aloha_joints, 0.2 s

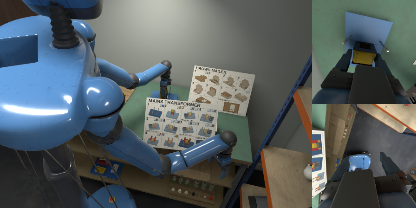R joints 3 27 81 0 -108 -3, 590 -242 982, 0 0 -100, 0 -100 0, 94. L joints 25 41 51 0 -92 -60, 610 459 946, 0 0 -100, -58 -81 0, 71. Torso joints 784. Base. Camera 34 -693 1936, 31 69 -65, 92 -38 4
[0.430, 0.714, 0.884, 0.000, -1.599, -1.051, 0.76, 0.051, 0.471, 1.417, 0.000, -1.888, -0.051, 1.00, 0.784, 0.000, 0.000, 0.000]

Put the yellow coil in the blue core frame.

[0.431, 0.712, 0.887, 0.000, -1.600, -1.050, 0.83, 0.051, 0.470, 1.418, -0.001, -1.888, -0.051, 1.00, 0.784, 0.000, 0.000, 0.000]
